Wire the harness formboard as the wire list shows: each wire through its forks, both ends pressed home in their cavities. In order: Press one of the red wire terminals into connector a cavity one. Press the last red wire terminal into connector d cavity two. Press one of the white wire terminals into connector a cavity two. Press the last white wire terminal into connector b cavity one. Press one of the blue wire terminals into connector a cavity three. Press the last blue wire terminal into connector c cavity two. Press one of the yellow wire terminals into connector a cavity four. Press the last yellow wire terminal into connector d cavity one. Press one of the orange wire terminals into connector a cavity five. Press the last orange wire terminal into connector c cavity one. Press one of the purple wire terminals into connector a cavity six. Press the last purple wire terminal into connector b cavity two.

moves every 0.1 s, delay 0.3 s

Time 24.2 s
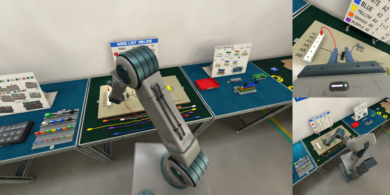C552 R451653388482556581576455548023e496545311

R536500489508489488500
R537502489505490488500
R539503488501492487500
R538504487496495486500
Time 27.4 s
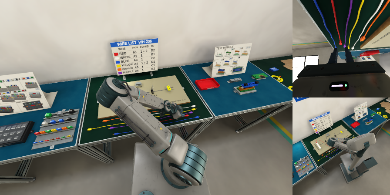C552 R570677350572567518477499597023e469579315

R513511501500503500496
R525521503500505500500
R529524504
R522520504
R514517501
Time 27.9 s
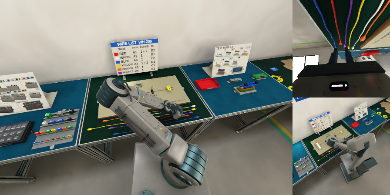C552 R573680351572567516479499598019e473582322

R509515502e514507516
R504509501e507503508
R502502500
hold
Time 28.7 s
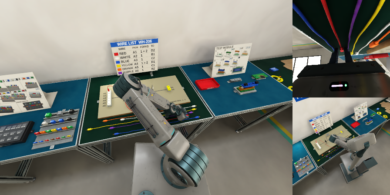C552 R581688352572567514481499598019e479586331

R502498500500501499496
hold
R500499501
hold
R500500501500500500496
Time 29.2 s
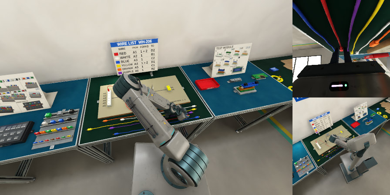C552 R582688352573567514482499598015e479586331

hold
R500500500500500500494
R500500500500500500494
R500500500500500500494
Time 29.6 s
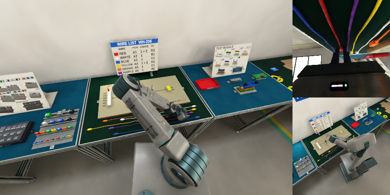C552 R582688352573567514482499598012e478587330

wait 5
R500496500501500502500
R501490500501501505500
R502481499502504510500
R502475498503506513500
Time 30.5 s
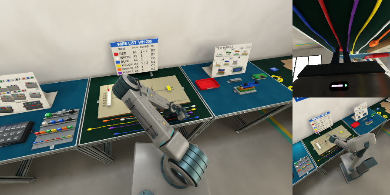C552 R582688352573567514482499598011e478587330

R503469497505507516500
R505466496505507517500
R508465495505507518500
R511467494505507519500
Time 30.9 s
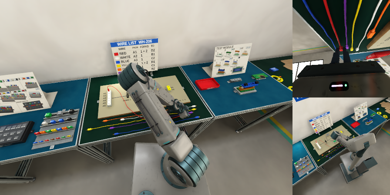C552 R582681352565575513487495599011e490570330

R514468494505508519500
R517469494505508519500
R517469493505507518500e552469459
R516468493505507518500
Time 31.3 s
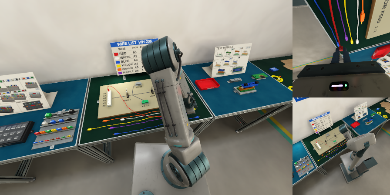C552 R586665350543589513501485599011e522538316

R515468494505507518500
R513467495505507518500
R508467497505507519500
R502466498505508519500
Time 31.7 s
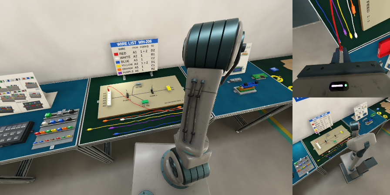C552 R592652347520597516516481597011e541527299

R497465500505508518500
R493464501505509517500
R492463503505510516500
R492464505505512515500
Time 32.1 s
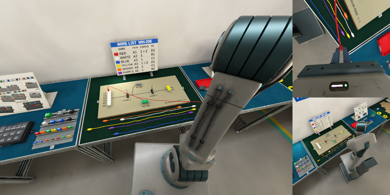C552 R595640346499598521529480593011e546524291

R494466510505513514500
R495469515505514514500
R497472523505515514500
R498476528505515514500
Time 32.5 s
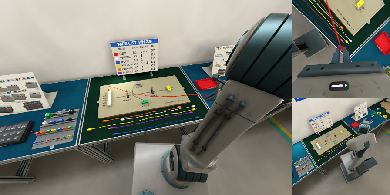C552 R592625347481594530547482587011e548522282

R500480531505514513500
R502486531506514513500e501505520
R505496530505514512500
R508508527505512511500
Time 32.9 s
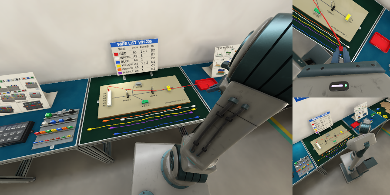C552 R591613355470586541567488574011e548522282

R511519520504509508500
R512528512503506506500
R510535505501503503500
R509539500
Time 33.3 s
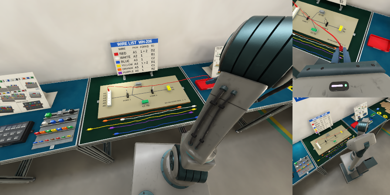C552 R592611368465578552580497559011e550525292

R509540498
R510539497
R509540497e515518526
R508539497e515520526
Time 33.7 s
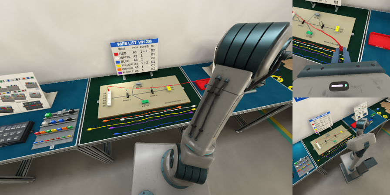C552 R597624371463574556584500555011e555530304

R506534498
R502526499
R495513501500498500500
R487500503500497500500
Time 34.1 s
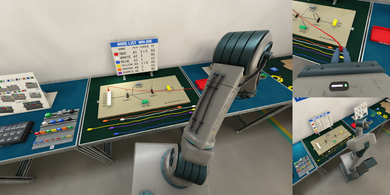C552 R601643370463575556584500555011e563540317

R480485505500496500500
R476474506500496500500
R474465507500495500500
R473459509500495500500
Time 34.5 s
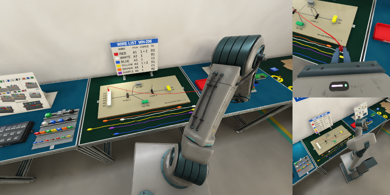C552 R599647370462575555582500557011e563541318

R472453510500495500500
R472450511500496500500
R472450511500496500500
R472452512500495501500
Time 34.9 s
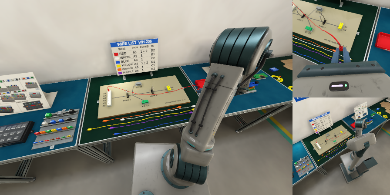C552 R588634373459575552579500562011e555533309

R476458518500495501500e488494486
R482465527500496500500e491500501
R490476539500496500500e496508521
R497485548500495500500
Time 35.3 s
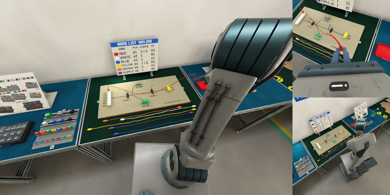C552 R577614378456575550575500566011e548526296

R501492555501495501500
R503495558501496501500
R506498556501496500500
R508501551501496500500
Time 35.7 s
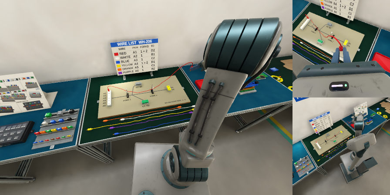C552 R572602395452575546569500572011e546531307

R513509541501496500500
R519517530501496500500e518532533
R526527518501496500500
R529533509500497501500
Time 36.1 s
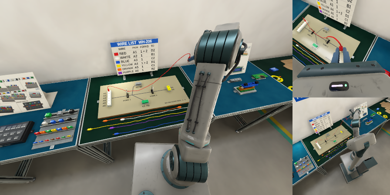C552 R573601414450575543565500576011e550540321

R528536504500497501500
R525536503
R519536503501498500500
R516536502
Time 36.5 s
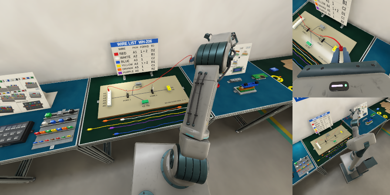C552 R582611423447575540561500580011e559553333

R515536501
R513536501e508520510
R509534501
R504532501
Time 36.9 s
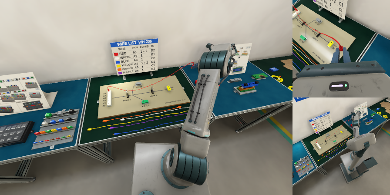C552 R592628425446574539558500581011e568564339

R499527500
R496521499
R496512499
hold
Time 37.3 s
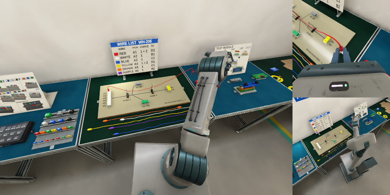C552 R595642425446574539558500581011e570571342

hold
hold
hold
hold
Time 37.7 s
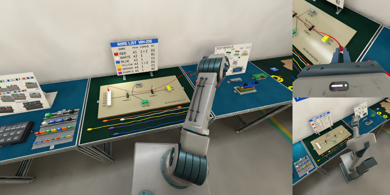C552 R594646425446574539559500581011e570571342

R497500494500498500500
R493502486500497500500
R487503474501495500500
R481505464500493500500e487478491
R477506455500491500500e485475489
R474507451499490500500e485475487
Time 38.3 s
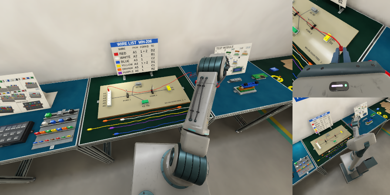C552 R592647421445574538556500583011e569570342

R471508453499490500500e486477487
R467508459499490500500e485481489
R459509472499490500500e482486493
R454510484499489500500e480491497
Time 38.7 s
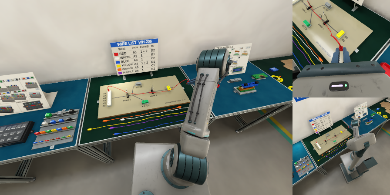C552 R581650401440574530545499590011e562557335

R452512497500489500500e480498503
R455513507500490500500e482505508
R467514521500490500500e488516516
R480514533500490500500e495527522
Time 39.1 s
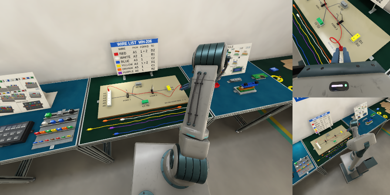C552 R566653393437574522533500595011e556553333

R493516544500491500500e503538527
R501518547500492500500e508545528
R503518540500493500500
R503518529501495500500
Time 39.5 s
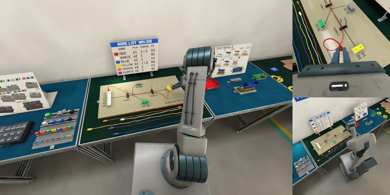C552 R553659402435575512519500598011e551559339

R502515516
R501512507501500501500
R501507502
hold
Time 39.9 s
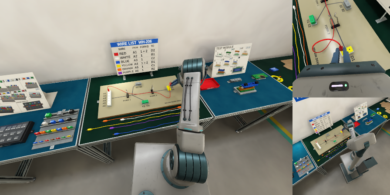C552 R554667417434575506509500600011e554576349

hold
hold
hold
R500505500
R499510500
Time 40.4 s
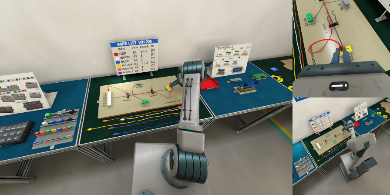C552 R554669418433574507509499600011e556580350

R499512500
R500510500
R500509500
R500509500
R500506500
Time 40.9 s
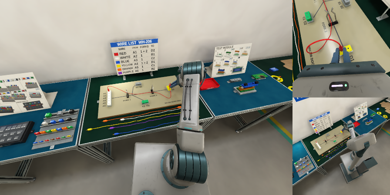C552 R554673418433574507509499600011e556582351

hold
hold
R500506500
R500510500
